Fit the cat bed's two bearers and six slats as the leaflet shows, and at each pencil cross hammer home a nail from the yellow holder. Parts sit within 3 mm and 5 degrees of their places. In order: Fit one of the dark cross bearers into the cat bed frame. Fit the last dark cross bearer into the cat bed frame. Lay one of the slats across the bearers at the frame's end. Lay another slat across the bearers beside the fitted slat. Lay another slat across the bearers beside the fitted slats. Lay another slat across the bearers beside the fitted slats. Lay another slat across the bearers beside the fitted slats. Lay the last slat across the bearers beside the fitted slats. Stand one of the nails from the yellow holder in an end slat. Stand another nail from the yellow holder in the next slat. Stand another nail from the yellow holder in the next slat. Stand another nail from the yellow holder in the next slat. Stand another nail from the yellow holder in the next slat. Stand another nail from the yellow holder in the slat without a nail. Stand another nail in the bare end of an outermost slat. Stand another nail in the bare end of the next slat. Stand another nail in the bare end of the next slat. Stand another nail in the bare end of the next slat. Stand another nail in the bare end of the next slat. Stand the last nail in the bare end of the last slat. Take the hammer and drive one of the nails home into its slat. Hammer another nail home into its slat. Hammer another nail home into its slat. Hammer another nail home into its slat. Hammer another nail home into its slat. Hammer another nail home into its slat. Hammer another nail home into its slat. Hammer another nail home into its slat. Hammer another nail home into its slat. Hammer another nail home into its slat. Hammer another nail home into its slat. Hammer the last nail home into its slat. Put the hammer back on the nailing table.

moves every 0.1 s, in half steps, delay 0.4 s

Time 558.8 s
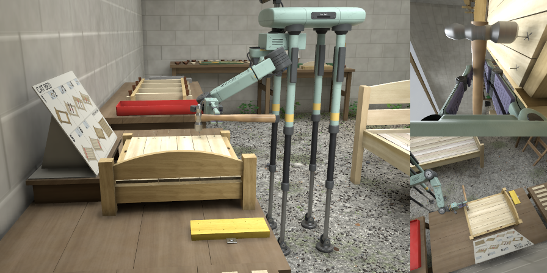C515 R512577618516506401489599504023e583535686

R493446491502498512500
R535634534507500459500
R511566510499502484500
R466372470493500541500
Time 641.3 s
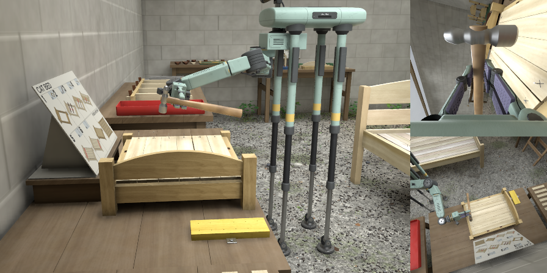C515 R482574616515509402488599507022e556537687

R510574512501502484500
R468370471494500540500
R485374490502498525500
R527532533505500470500e508490499
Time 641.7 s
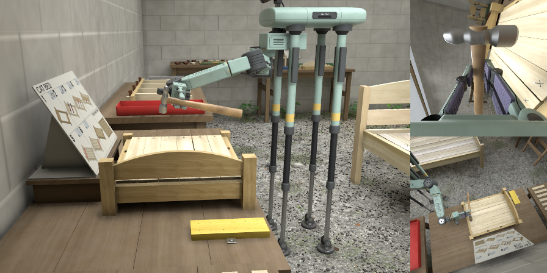C515 R482574616515509402488599507022e556537687

R531614537503502456500e503520496
R516574517
R505526505
hold
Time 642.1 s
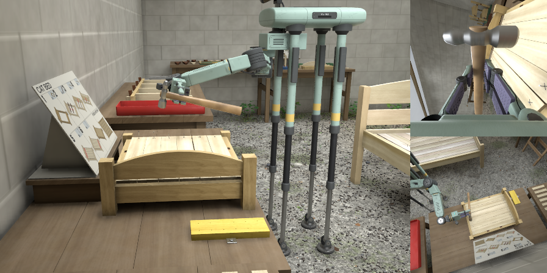C515 R481566616515509402483598506022e557535687

R502506500
hold
hold
R500500500500500500500
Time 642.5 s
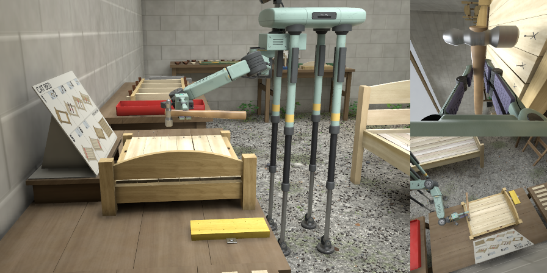C515 R484579619516507401498600506022e557539687

R502500500
R512498504500496500500
R525498506500490500500
R541500509500482500500
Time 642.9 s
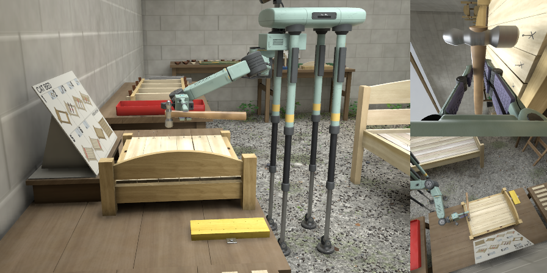C515 R484580619516507401499600507022e557539686

R553502510500476498500e496494501
R547500510498478498500e495486503
R533498507498484500500e495488503
R519500505e498492502
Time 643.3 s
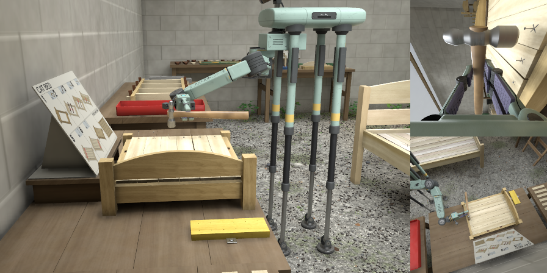C515 R487580620520507402499600507022e557539686

hold
hold
hold
R555434484496500526500
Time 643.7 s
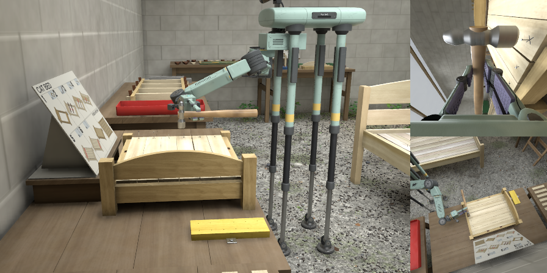C515 R496580622533507406499600507022e557538687

R594398472495498544500
R534492479498496512500
R421646500504498460500
R420626509502500464500
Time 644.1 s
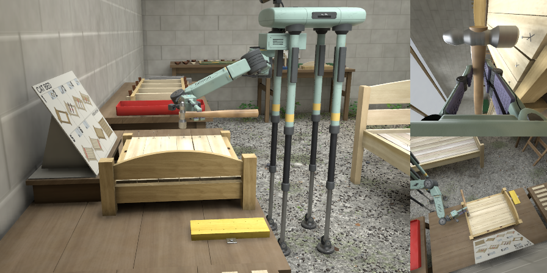C515 R497580622533507406498600507022e557537687

R532440501495502517500
R592364496504506541500
R517476497502502502500
R409648510509502455500
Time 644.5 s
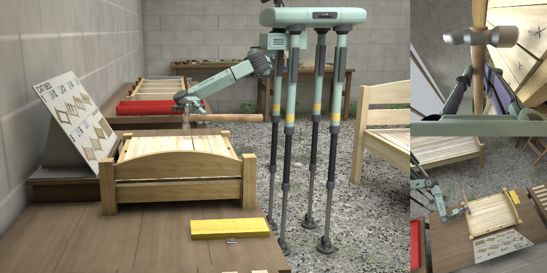C515 R497587619536506407499600506024e559539686

R438594508504502472500
R555406499496500528500
R590370494500500536500
R494514501504500490500
